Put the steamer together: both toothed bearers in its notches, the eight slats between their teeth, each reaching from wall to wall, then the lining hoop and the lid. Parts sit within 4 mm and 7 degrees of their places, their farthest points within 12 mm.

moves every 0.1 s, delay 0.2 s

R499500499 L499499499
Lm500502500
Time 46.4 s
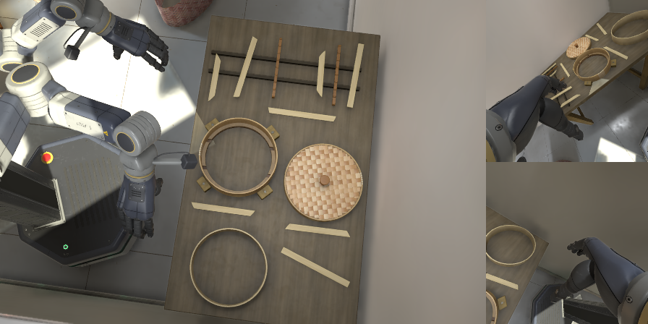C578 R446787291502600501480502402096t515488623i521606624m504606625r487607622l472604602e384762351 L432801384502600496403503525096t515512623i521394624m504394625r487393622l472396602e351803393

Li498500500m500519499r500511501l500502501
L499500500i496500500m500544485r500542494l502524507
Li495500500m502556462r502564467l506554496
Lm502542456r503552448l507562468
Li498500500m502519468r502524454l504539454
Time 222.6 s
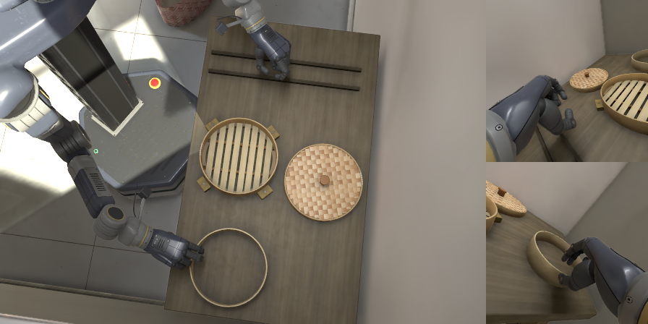C578 R462851270546587481580450466026t515526624i524567625m506567625r490540566l478539559e375846346 L516831386508586450423537552012t517472606i518434608m506456574r490460566l479461559e473770496

R499504501
R499501500
R499500500
hold
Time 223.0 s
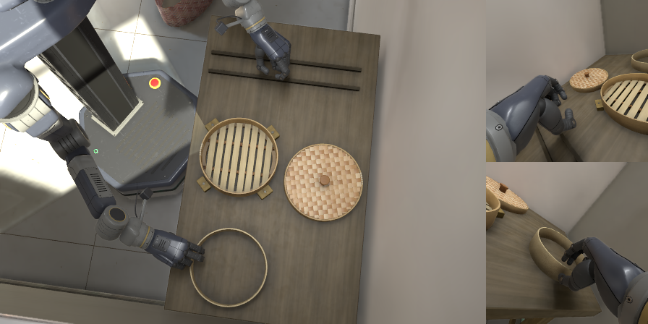C578 R462854270546587480580450466026t515526624i524567625m506567625r490540566l478539559e375846347 L516831386508586450423537552012t517472606i518434608m506456574r490460566l479461559e473770496

Rt500503500i500496500m500496500
Rt500504500i500495500
Ri500495500m500496500
Rt500504500i500495500m500495500
Ri500495500
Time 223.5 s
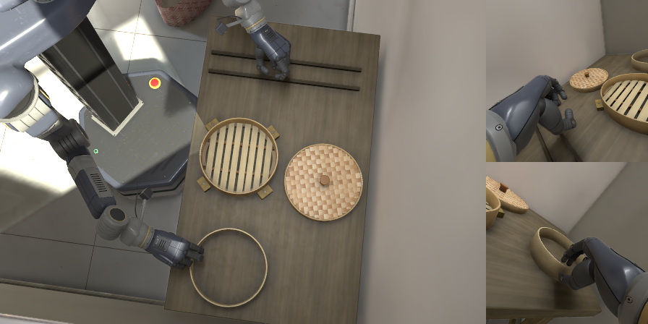C578 R462854270546587480580450466019t515529624i524563625m506563625r490540566l478539559e375846347 L516831386508586450423537552012t517472606i518434608m506456574r490460566l479461559e473770496

Rt500503500i500495500m500495500
Rt500503500i500495500m500495500
Rt500504500i500495500m500495500
Ri500495500m500495500
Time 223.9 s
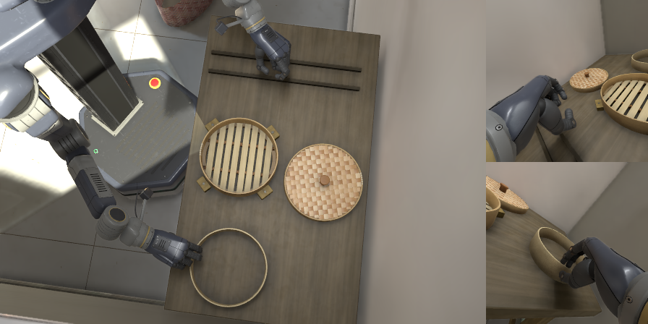C578 R462854270546587480580450466009t515533624i524557626m506558625r490540566l478539559e375846347 L516831386508586450423537552012t517472606i518434608m506456574r490460566l479461559e473770496

Rt500504500i500495500m500495500
Rt500502499i500498499m500499499
Rt501508497i499495497m499497497r500500498l501500499
Rt502515495i498493496m499494496r500500497l501500497
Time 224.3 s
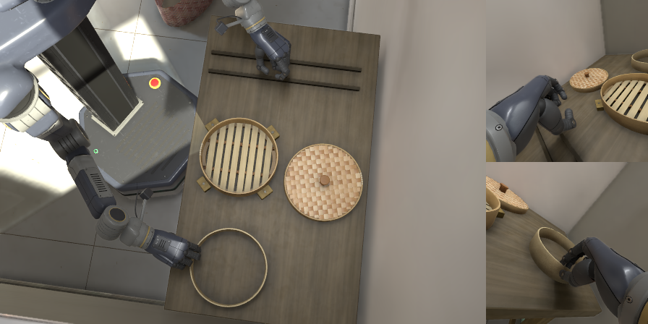C578 R462854270546587480580450466004t515535624i524554626m507554626r490540566l478539559e375846347 L516831386508586450423537552012t517472606i518434608m506456574r490460566l479461559e473770496

Rt502517494i498492496m499493496
Rt502515495i498492497r500500497
Rr500500497l501500498
Rm500493497l501500498
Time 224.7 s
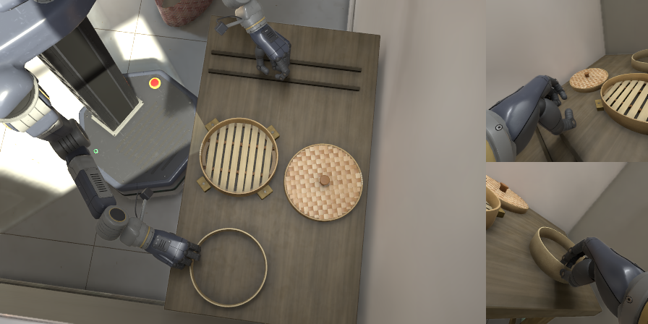C578 R462854270546587481580450466002t515537624i524553625m506554625r490540563l479539557e375846347 L516831386508586450423537552012t517472606i518434608m506456574r490460566l479461559e473770496

Rr500500497l500500498
Rl500500498
hold
Rr500501497l500501498
hold
R499498500
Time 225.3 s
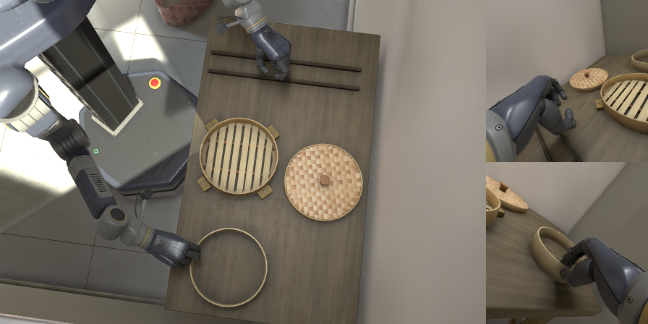C578 R462854270546587480580450466002t515536624i524553625m506554625r490540558l479540553e375846347 L516831386508586450423537552012t517472606i518434608m506456574r490460566l479461559e473770496

hold
Rr500501499l500501499
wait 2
R499497502r499502499
R499493505
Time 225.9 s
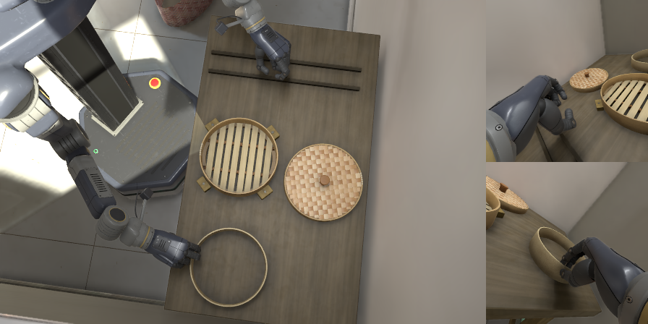C578 R462853270546587480580450466002t515537624i524553625m506554625r490542556l478541551e375846347 L516831386508586450423537552012t517472606i518434608m506456574r490460566l479461559e473770496

R500488512500499499500
R501484520499499498500
R502479529499500498500
R502476537499500498500
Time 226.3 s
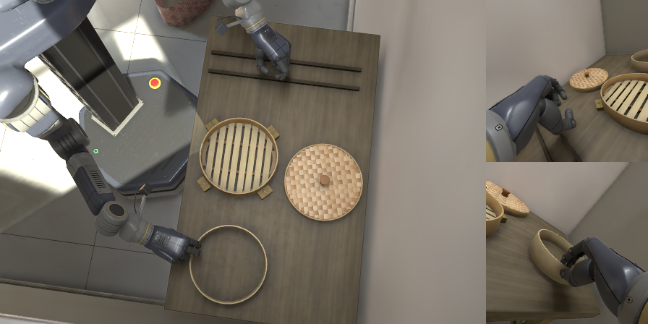C578 R462849275547586480579449467003t516536624i524554625m506554625r490543556l478541551e373846349 L516831386508586450423537552012t517472606i518434608m506456574r490460566l479461559e473770496

R503475543499500497500
R503475546499500497500
R504476548499500497500i497489496m499490494
R504480550499500497500
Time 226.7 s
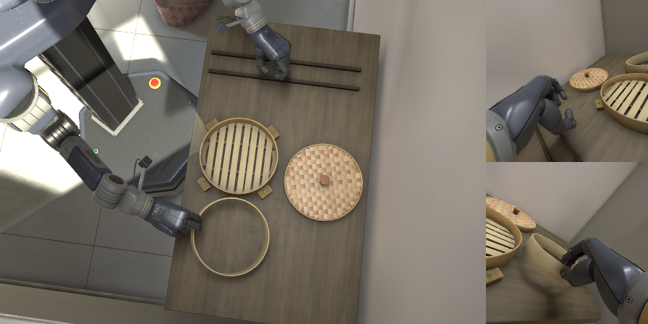C578 R464839293549585479578447467003t514537623i525555626m507556626r490543556l478541551e365845354 L516831386508586450423537552012t517472606i518434608m506456574r490460566l479461559e473770496

R504485552499499497500
R504489552m499493496
R504494552500500498500t501511496i499495498
R504499551499500497500m500497499
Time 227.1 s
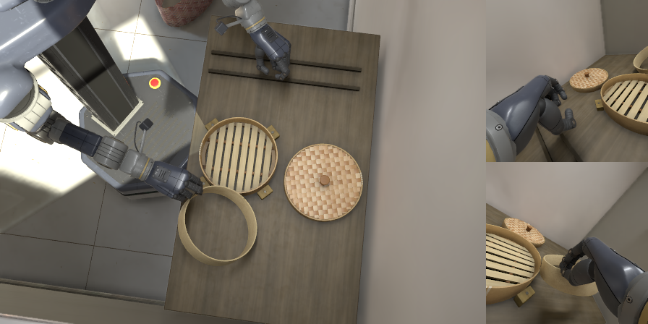C578 R466831316552583478576443468000t516542622i523549624m506549622r490543556l478541551e356843357 L516831386508586450423537552012t517472606i518434608m506456574r490460566l479461559e473770496

R504502547499500497500t500497502i500501501m501502503r500497510l501498508
R502502528t500498502m501501503
R500500508t499500502i500500501
R499500500t499503501r500500503
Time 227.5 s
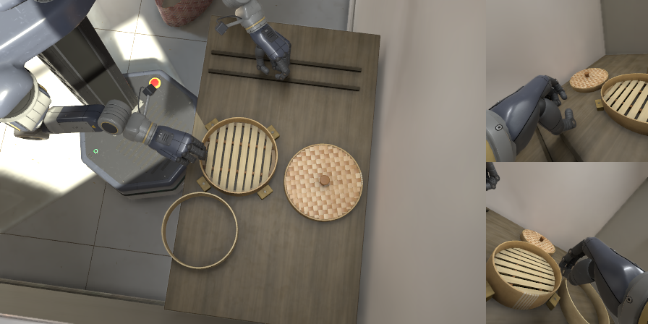C578 R468831335555580477574441469000t516540624i524551625m506551625r490540563l479539557e350842357 L516831386508586450423537552012t517472606i518434608m506456574r490460566l479461559e473770496

Rt500502499i500498499m500498499
Rt501509497i499495498m499495498r500500498l500500499
Rt501508497m499496498l500500498
Rt500502499i500502500m500502499
Rt500491500i500510500m500512500r500500501l501500501
